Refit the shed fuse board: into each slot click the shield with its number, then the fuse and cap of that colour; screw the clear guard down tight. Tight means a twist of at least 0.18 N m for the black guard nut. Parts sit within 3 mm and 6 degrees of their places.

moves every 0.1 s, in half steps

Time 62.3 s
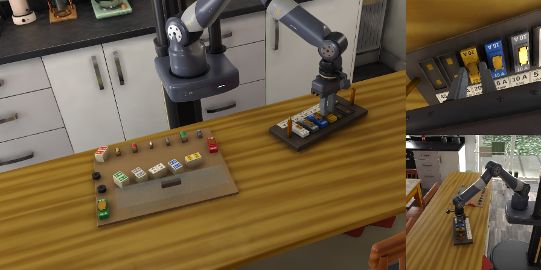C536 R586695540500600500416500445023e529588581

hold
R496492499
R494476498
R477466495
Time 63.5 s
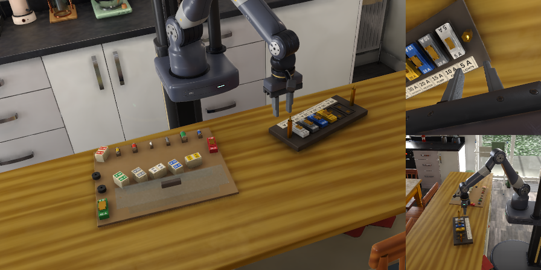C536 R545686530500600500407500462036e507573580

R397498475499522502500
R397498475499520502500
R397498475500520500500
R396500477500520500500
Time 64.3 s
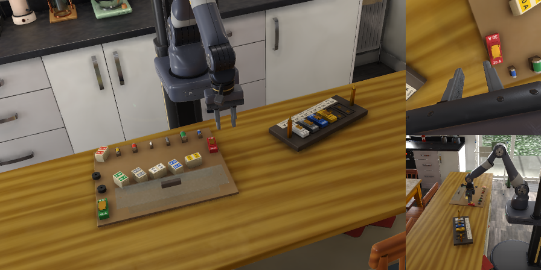C536 R501687519501600500401501487036e486568576

R427520483
R448522488
R470524495
R488518500
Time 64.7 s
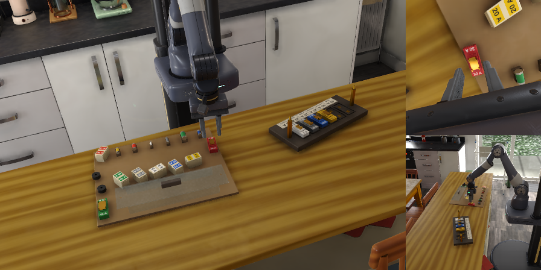C536 R491692517501600500401500488036e481570572

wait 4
R500500500
hold
R500500500
hold
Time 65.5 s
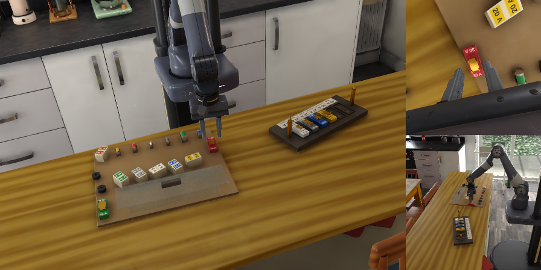C536 R492693517500600500401500488036e481571571

hold
R501512503
R499524504
R498528503
R499526502
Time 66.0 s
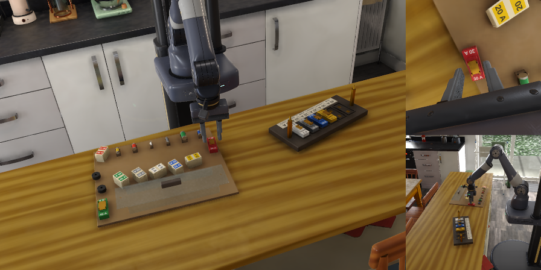C536 R492697517500600500401500488036e482573569

R499522502
R499514502
hold
R499502502
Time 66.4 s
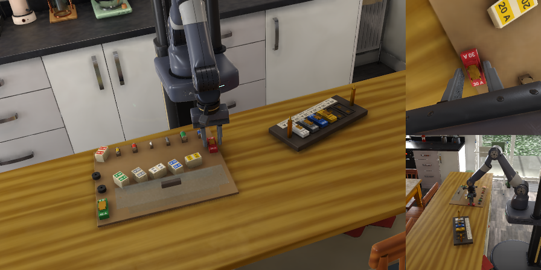C536 R492701517500600500401500488036e482574567

R499500502502500501464
R499500502
hold
hold
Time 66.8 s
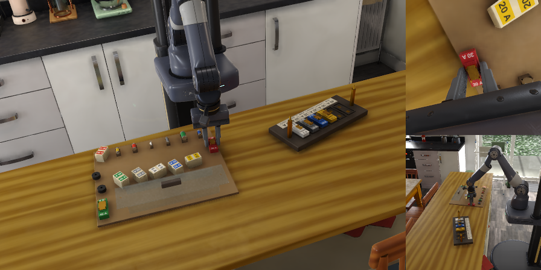C536 R492701517500600501401500488025e482575566

hold
hold
R502482501
R509464504
R536458511
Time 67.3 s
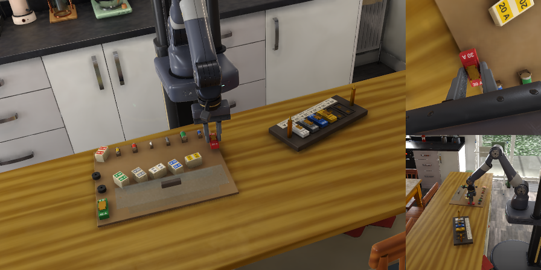C536 R494696518500600500401500488025e482573569

R564462518500498500500
R586470525500494500500
R600476530498490499500
R605482530498486499500
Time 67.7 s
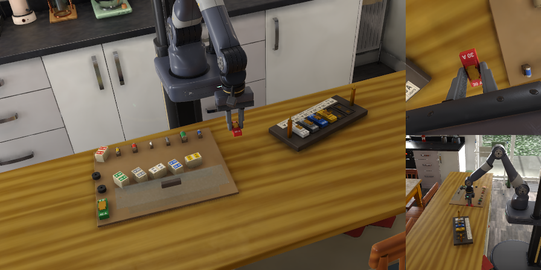C536 R513690523499600500402499482025e490570575

R607484530501484498500
R605486530501482498500
R605488530501480498500
R606490531501480498500
